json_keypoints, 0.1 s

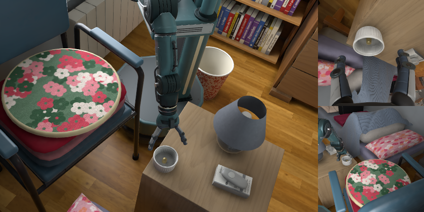R 180 546 592, 0 46 -89, -100 -1 0, 106, tips 0 -63 122, 10 62 123, -10 62 123. Camera 474 1007 1468, -28 -56 -78, -95 28 14
{"arm": {"points": [179.9, 491.3, 698.9, 242.5, 547.3, 592.5, 116.6, 545.5, 592.0], "thumb": [0.0, -63.4, 122.3], "index": [9.7, 62.4, 123.3], "middle": [-9.7, 62.4, 123.3]}}

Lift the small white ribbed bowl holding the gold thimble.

{"arm": {"points": [185.1, 501.9, 671.8, 247.8, 558.0, 565.5, 121.9, 556.2, 565.0]}}
